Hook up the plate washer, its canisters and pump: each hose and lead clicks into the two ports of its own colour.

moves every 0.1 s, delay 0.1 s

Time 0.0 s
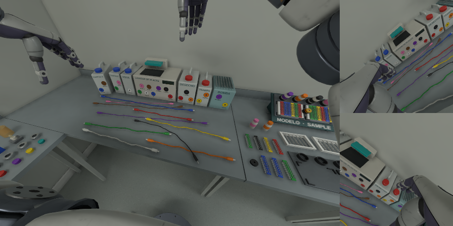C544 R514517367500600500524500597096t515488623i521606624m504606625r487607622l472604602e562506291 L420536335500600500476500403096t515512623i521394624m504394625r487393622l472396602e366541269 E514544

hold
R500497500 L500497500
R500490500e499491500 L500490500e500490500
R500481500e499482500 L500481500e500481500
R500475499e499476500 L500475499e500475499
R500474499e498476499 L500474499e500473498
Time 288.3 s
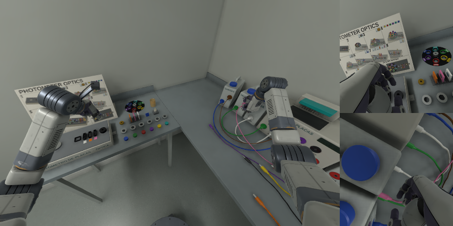C543 R618612392481557580525582448013t517528606i517567608m506544574r490540566l479539560e604595293 L416596349522596520567500426012t517473606i517433608m507457574r490460566l478461560e385604269 E500543

R496480493504485489500
R498481495504484488500
R497483494503484488500
R495484493503484488500
R493485492503484487500e514496489
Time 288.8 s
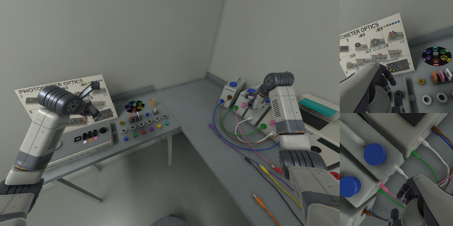C543 R615601388472556578551577463013t517528606i517567608m506544574r490540566l479539560e609595289 L416596349522596519567500426012t517473606i517433608m507457574r490460566l478461560e385604269 E500543

R493486492502484487500
R492488491502483488500
R491489491501483488500
R490490490501484488500
R489491490500484487500
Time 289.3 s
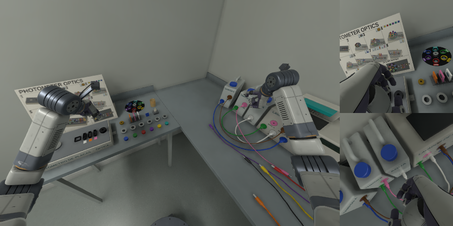C543 R610595383463561571575564484013t517528606i517567608m506544574r490540566l479539560e615593284 L416596349522596520567500426012t517473606i517433608m507457574r490460566l478461560e385604269 E500543

R489493489500484487500
R488494488500483488500
R488495487500484488500
R487496486499483487500
R487497486499484487500 L498500499
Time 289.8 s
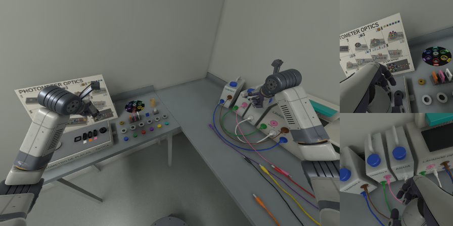C543 R604591377459569560589546508013t517527606i517567608m506544574r490540566l479539560e620592279 L416596349522596519567500426012t517473606i517433608m507457574r490460566l478461560e385604269 E500543

R487498486498483488500 L494501497500501500500
R487499485498484488500 L488503493
R486500484498484488500 L481505488500502500500
R486501483498484488500 L474506483500503500500
R486502483497483488500 L466508479500503500500
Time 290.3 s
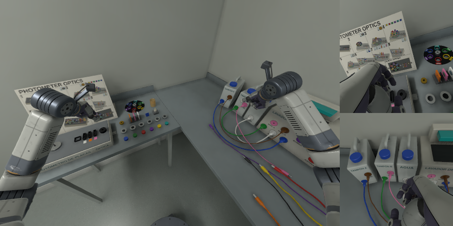C543 R598591369461580546591526532013t517527606i517567608m506544574r490540566l479539560e624590274 L411597347522596519566500425012t517473606i517433608m507457574r490460566l478461560e383604264 E500543

R487503482497483488500e510491489 L462509476500503500500
R487504481497484487500e510491489 L460509475500503500500
R487505480496484488500 L463508476
R487505480496484488500 L468507480
R488506481496484489500 L475506485
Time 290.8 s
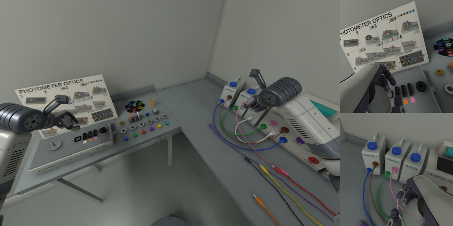C543 R591593359468590531582509557013t517527606i517567608m506544574r490540566l479539560e629586269 L393601335524595518562500422012t517473606i517433608m507457574r490460566l478461560e377605243 E500543

R490506483497486490500 L483505489
R492505486497489492500 L490503493
R494503490498492495500
R496502494498495497500 L499500500
hold
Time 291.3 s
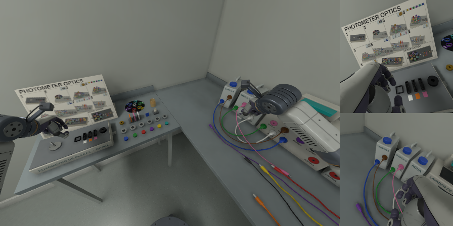C543 R587596351478595521568500573013t517527606i517567608m506544574r490540566l479539560e631584265 L385603330523596518562500422012t517473606i517433608m507457574r490460566l478461560e379607236 E500543

hold
hold
B500500499
B499499494
B497498487
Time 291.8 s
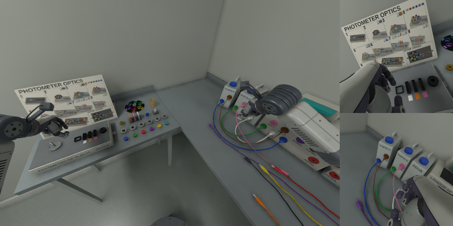C543 R586596350478596519567500574013t517528606i517567608m506544574r490540566l479539560e631583265 L385603330523596518562500422012t517473606i517433608m507457574r490460566l478461560e378607236 E500543

B495498479
B494497472
B493496465
B491495458
B489493451
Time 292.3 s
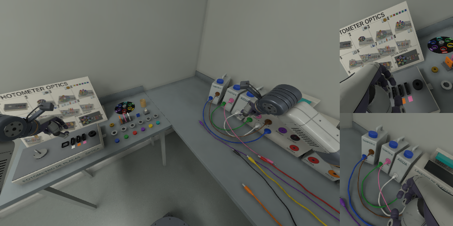C543 R586596350478596519567500574013t517528606i517567608m506544574r490540566l479539560e631583267 L385603330523596518562499422012t517473606i517433608m507457574r490460566l478461560e378607235 E500543

B488491445
B487490440
B486489434
B485487429
B484485426
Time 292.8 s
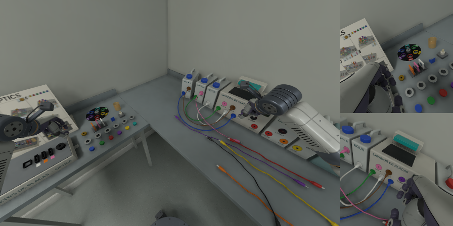C543 R586596350478596519567500574013t517528606i517567608m506544574r490540566l479539560e629583269 L385603330523596518562499422012t517473606i517433608m507457574r490460566l478461560e377607234 E500543

B484483423
B484481418
B485480416
B485478414
B486476413
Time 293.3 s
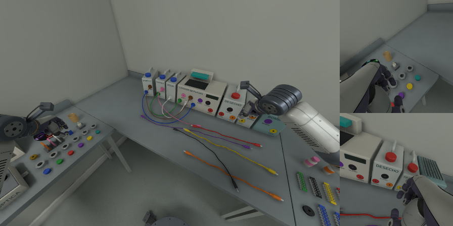C543 R586596350478596519567500574013t517528606i517567608m506544574r490540566l479539560e629583269 L385603330523596518562499422012t517473606i517433608m507457574r490460566l478461560e377607233 E500543

B488475413
B490475414
B492475414
B493475416
B495476419
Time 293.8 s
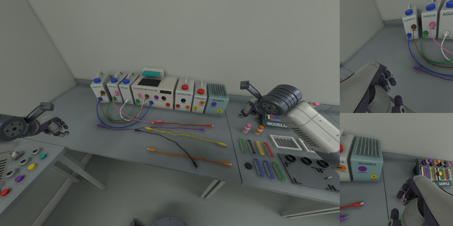C543 R586596350478596519567500574013t517528606i517567608m506544574r490540566l479539560e629583269 L385603330523596518562499422012t517473606i517433608m507457574r490460566l478461560e376607233 E500543

B497477420
B498479425
B500480429
B501481434
B501483438
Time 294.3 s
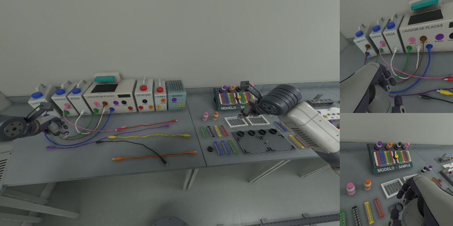C543 R586596350478596519567500574013t517528606i517567608m506544574r490540566l479539560e629583268 L385603330523596518562499422012t517473606i517433608m507457574r490460566l478461560e377607233 E500543

B502485443
B503487450
B502489457
B502491464
L499500499 B502493470
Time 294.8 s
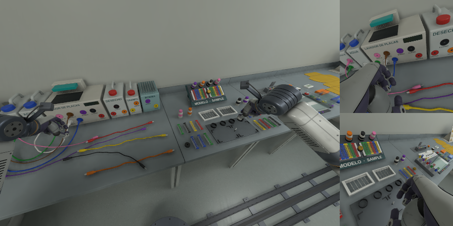C543 R586596350478596519567501574013t517528606i517567608m506544574r490540566l479539560e630583266 L385603330523596518562499422012t517473606i517433608m507457574r490460566l478461560e377607234 E500543

B502495477
B501497485
B500499493
hold
hold
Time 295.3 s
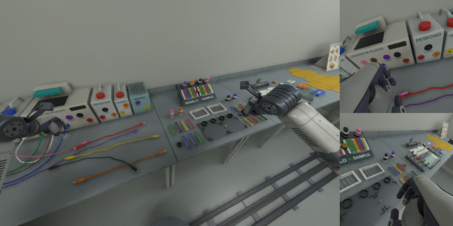C543 R586596350478596519567500574013t517528606i517567608m506544574r490540566l479539560e631583265 L385603330523596518562500422012t517473606i517433608m507457574r490460566l478461560e378607236 E500543

hold
hold
hold
hold
hold
L497505503
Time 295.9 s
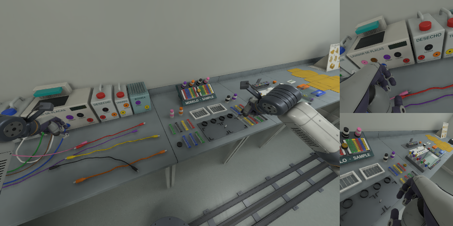C543 R586596350478596519567500574013t517528606i517567608m506544574r490540566l479539560e631583265 L385603330523596518562500422012t517473606i517433608m507457574r490460566l478461560e378607236 E500543

L494511506
L490522511
L486531515
L483541518
L483546518
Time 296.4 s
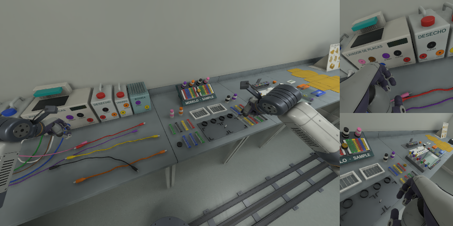C543 R586596350478596519567500574013t517527606i517567608m506544574r490540566l479539560e631583265 L381611334523596518562499422012t517473606i517433608m507457574r490460566l478461560e380609236 E500543

L486547515
L489541511
L493530507
L497520504
L499510502
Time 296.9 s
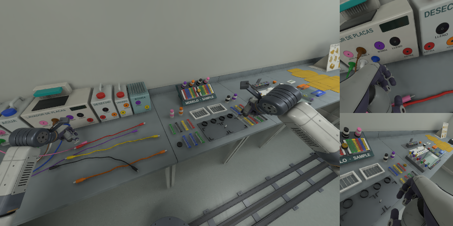C543 R586596350478596519567500574013t517527606i517567608m506544574r490540566l479539560e631583265 L375631341524596518562499422012t517473606i517433608m507457574r490460566l478461560e385614235 E500543

hold
L500500500
hold
hold
L502504500500502500500t500497499i500503499
L504509501500504500500t501486495i502512495m500500498r500499498l500500498
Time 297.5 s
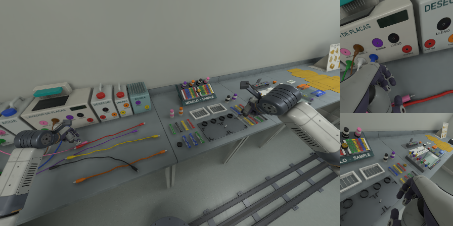C543 R586596350478596519567500574013t517527606i517567608m506544574r490540566l479539560e631583265 L375634341523596518562500422012t517472606i517433607m507457574r490460566l478461560e386615235 E500543

L507516501500506500500t501495498i501505498m500500499r500500499l501500500
L509521501500507500500t502485494i503513494m500500498r500500498l501500498
L508522501500506500500t500504502i500500502m499500501r500500501l500500501
L505519501500504500500t500494498i501508498m500500499r500500499l500500499
L502513500t499509504i498492505m500500502r500500502l500500501
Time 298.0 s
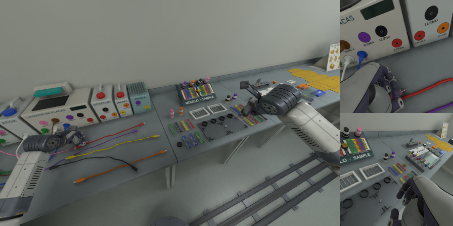C543 R586596350478596519567500574013t517527606i517567608m506544574r490540566l479539560e631583265 L378643342525596515554500416000t519462603i520445604m506457573r490460565l479461559e387617233 E500543

L501508500t499506503m500500501r500500501
L501507500500500500500t499509505i498490504
Li498492505
Li498492505
Lt500502501i499497502
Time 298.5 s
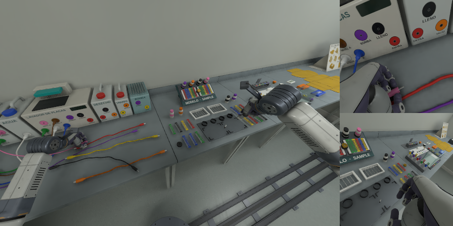C543 R586596350478596519567500574013t517527606i517567608m506544574r490540566l479539560e631583265 L378645342525596516553500415006t518468606i518437608m506457574r490460566l479461559e388618233 E500543

Li500501500
Li500503499
Lt499502502
Lt500497501i501506499
hold
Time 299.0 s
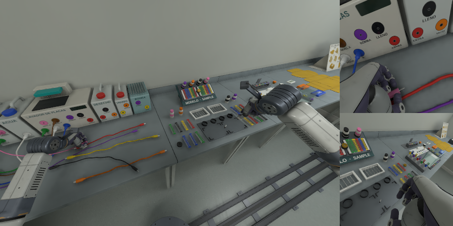C543 R586596350478596519567500574013t517527606i517567608m506544574r490540566l479539560e631583265 L378645342525596516553500415006t518468605i518437608m506457574r490460566l479461559e388618233 E500543

L500504500t500497501i501505500
Li501505500
Lt500496498i501507496
Lt502483490i504518487m500500497r500500497l500500498
Lt504473481i507527477
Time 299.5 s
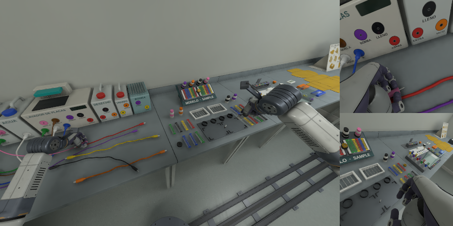C543 R586596350478596519567500574013t517528606i517567608m506544574r490540566l479539560e631583265 L378645342525596516553500415001t518465605i518442608m506457574r490460566l479461559e388618233 E500543

Lt504470479i507529475m500500497r500500497l501500497
Lt504470478m500500497r500500497
L500505500i508530474m500500497r500500497l501499498
Li507531473m500500497r500500497l500500498
L500506500m500500497r500500497l500500498
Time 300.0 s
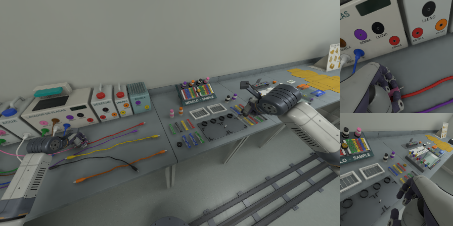C543 R586596350478596519567500574013t517527606i517567608m506544574r490540566l479539560e631583265 L378645342525596516553500415000t518463605i518440609m506457569r490460561l479460555e388618233 E500543

hold
L499506500t504473480i508532472m500500497r500499497l500499498
L499501500
L498494500
L495483500m500499498r499499499l500499498
